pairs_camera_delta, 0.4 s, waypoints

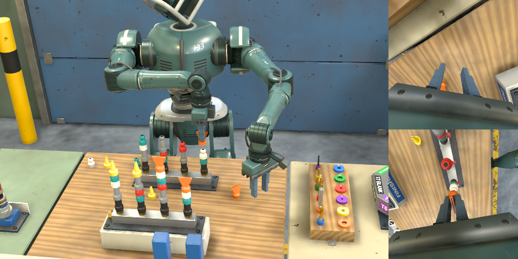R 26 22 1886, 4 86 51, 16 -51 84, 11. L 205 190 1766, 5 86 51, -78 35 -52, 36. Base. Camera 1179, -6 -86 -51

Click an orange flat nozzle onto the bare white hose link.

R: position x=+2 y=+19 z=+12 rotation rx=+0.0 ry=-0.1 rz=-0.1 grip=-5 | L: position x=+1 y=+0 z=+0 rotation rx=+0.1 ry=-0.1 rz=+0.0 | base forward=+0 left=+0 turn_left=+0.0
